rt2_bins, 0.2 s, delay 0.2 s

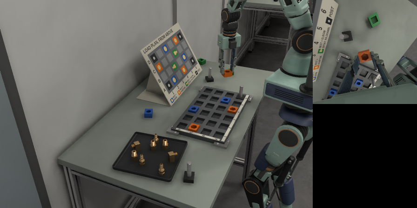R 378 -6 100, 0 -2 -100, -54 -84 2, 41. Base. Camera -430 1372 871, 59 -62 -53, -74 -67 -4

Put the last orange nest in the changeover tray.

0 130 174 122 129 129 181 200 128 128 128
